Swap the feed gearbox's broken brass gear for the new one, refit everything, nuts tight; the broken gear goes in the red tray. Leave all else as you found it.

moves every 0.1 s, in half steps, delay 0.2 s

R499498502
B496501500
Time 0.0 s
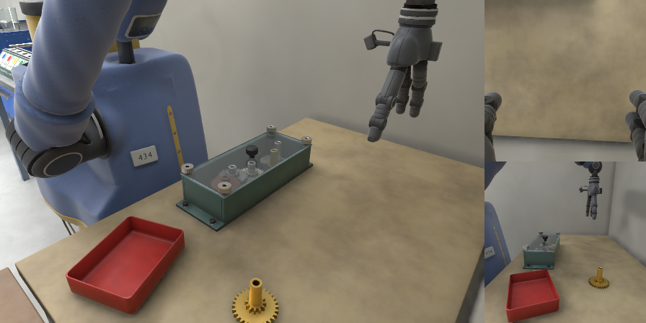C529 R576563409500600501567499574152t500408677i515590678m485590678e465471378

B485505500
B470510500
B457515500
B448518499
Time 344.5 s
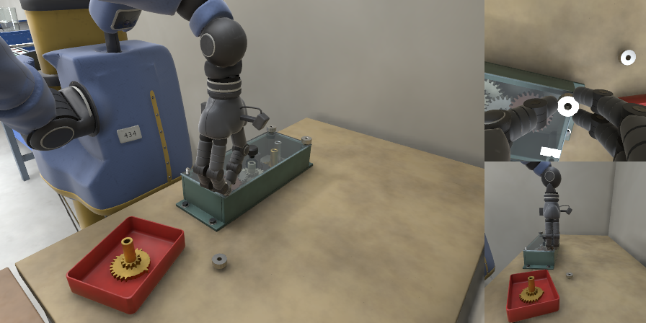C529 R490590392500600500446500416017t500480676i515519678m485520678e386479361

R501498502498600501500e506516484
R501498502498600501500
R500496500499600498500e502516483
R498498501499600498500
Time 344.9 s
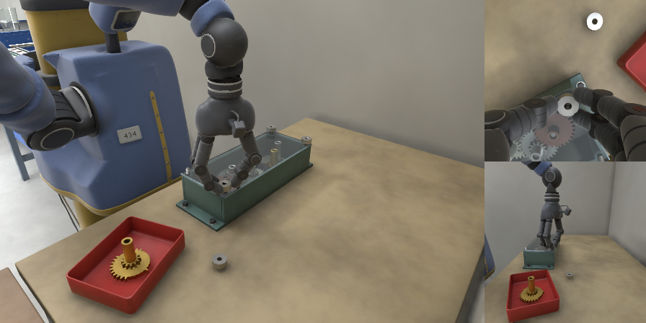C529 R491590392500600500402500481017t500480676i515519678m485520678e387482358

R499498502498598501500
R499498502498598501500e507516486
R499498502500600500500
R499496502500600500500e500516485
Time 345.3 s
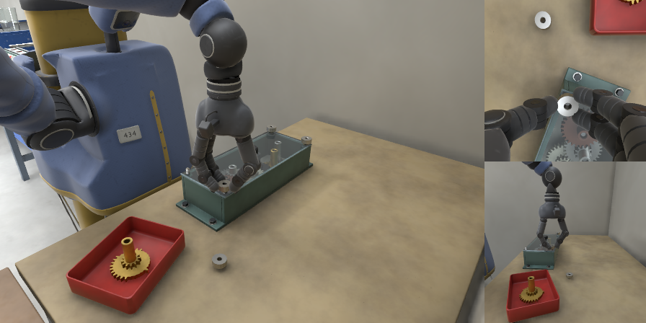C529 R491590391500600500414500550017t500480676i515519677m485520678e388485355

R499498502500600500500
R497498505498600501500e503514487
R497498503498600501500
R499498504500598500500e503516487
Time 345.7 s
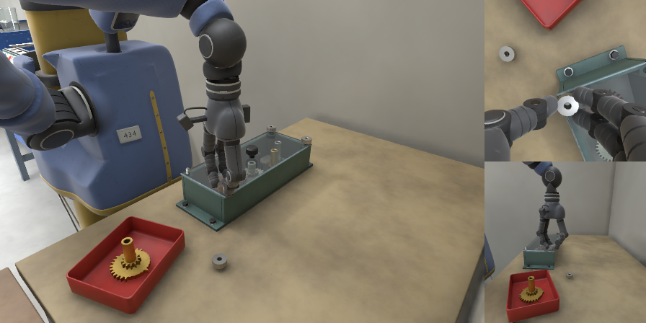C529 R490590391500600500469500595017t500480676i515519677m485520678e388488352

R499498504500598500500
R497498505500596500500e493494506
R499498504498594501500e491484513
R497496505498594499500e495494503
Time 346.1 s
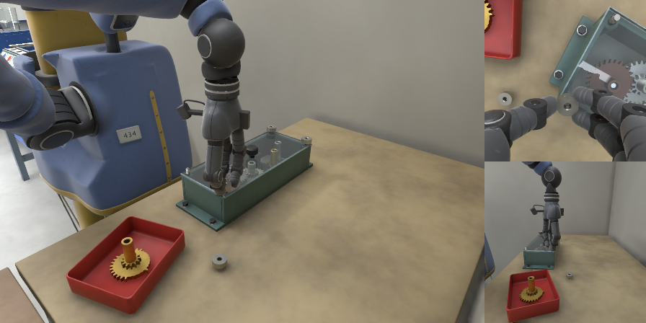C529 R490590391500600500539500592017t500480676i515519677m485519678e389491350

R499498504499596498500
R499498504500598500500e501514487
R500498506500596500500
R500498506500594500500e501506496
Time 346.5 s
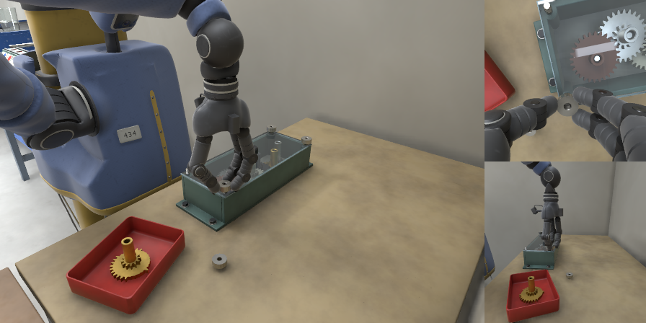C529 R489590391500600500588500547017t500480676i515518677m485520678e388490351

R501498504500592500500e492486510
R502498506498592501500
R502498506498580499500t500508497i500495499m500496499e498500501
R501498504499544498500t500502500i500499500m500499500e494498502
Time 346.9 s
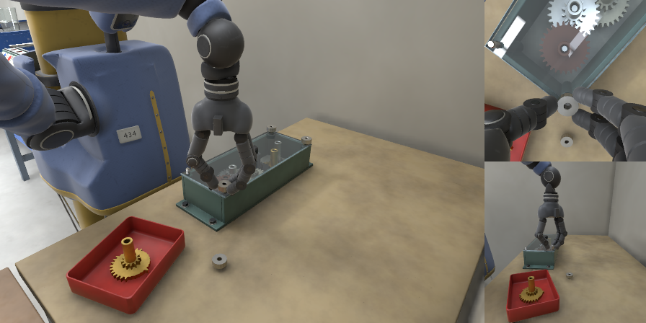C529 R489590392500600500598500481017t500480676i515518677m485520678e388489351

R499496502500502500500t500499500i500501500m500501500e488480518
R501496502500456500500t500498500i500502500m500502500e488472524
R500496500500424500500t500497500i500503500m500503500
R500496500500408500500t500497500i500503500m500504500e490486511
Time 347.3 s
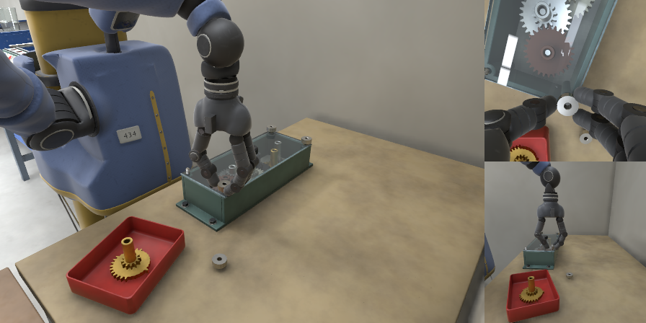C529 R489590392500600500590500457019t500479677i515520678m485521678e388487353

R499498498501402502500t500497500
R500496500500402500500i500502500e493486512
R500496500502404499500t500498500i500502500
R500496500500408500500i500502500
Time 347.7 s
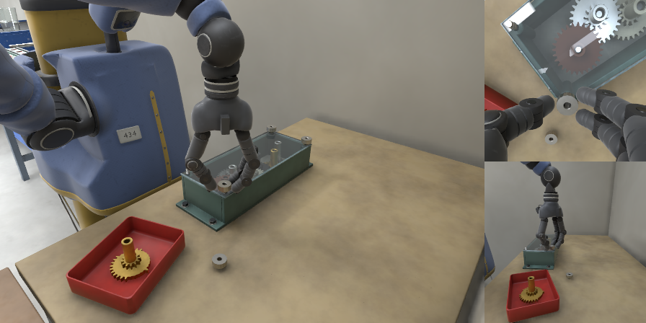C529 R489590392500600500597500526027t500475677i515523678m485525678e386483357

R502498501500406500500
R502498501501402502500
R501498502501402502500
R502496501500402500500e497488513
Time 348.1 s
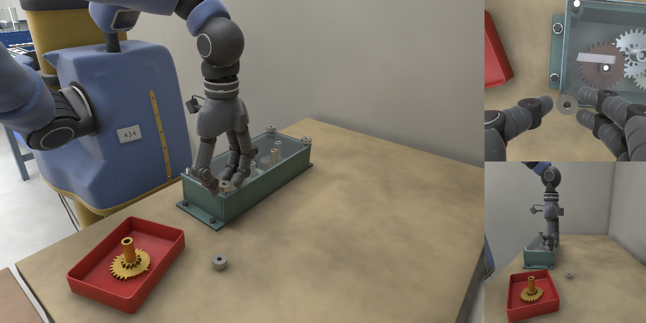C529 R490590391500600500558500581029t500473677i515525678m485525678e385481359

R503496503500400500500
R503496503500400500500e498486517
R503498503500400500500
R503498503500402500500e496484517
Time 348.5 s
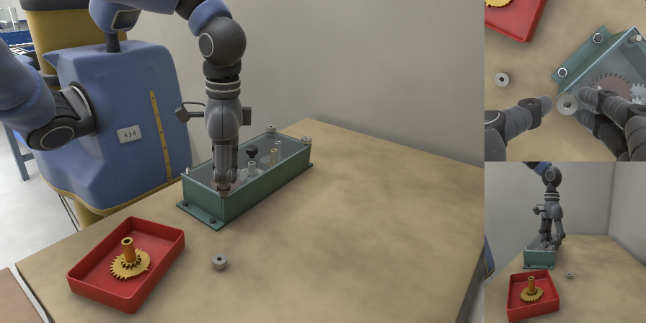C529 R490589391500600500490500600030t500473677i515525678m485525678e385478362

R501498504500400500500
R501496504500400500500e497484519
R501496504500400500500
R502498506500400500500e497484519
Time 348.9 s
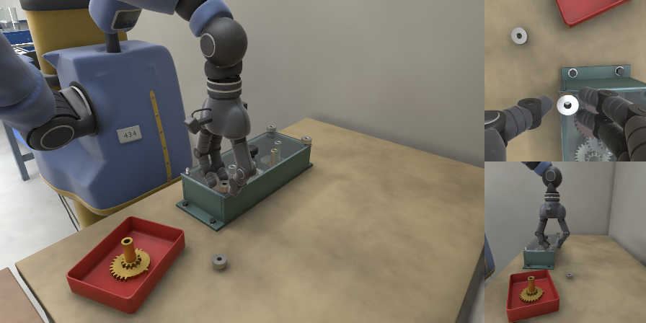C529 R491590391500600500427500568030t500473677i515525678m485525678e385475366

R500498506500400500500
R500496506500400500500e497484521
R499498504501400502500
R499498504501398502500e497482521
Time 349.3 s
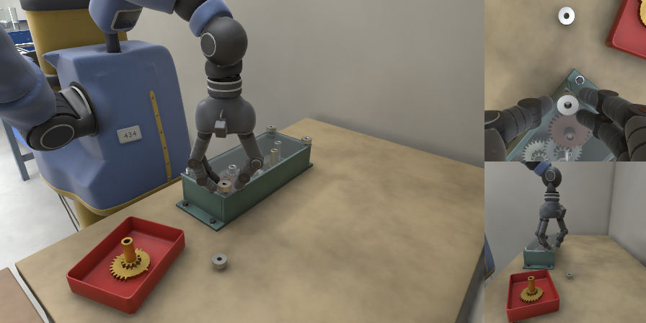C529 R491589392500600500400500502030t500473677i515525678m485525678e385471371

R499496504502396499500
R497496505502396499500e493482522
R497498505500396500500
R497498505500400500500
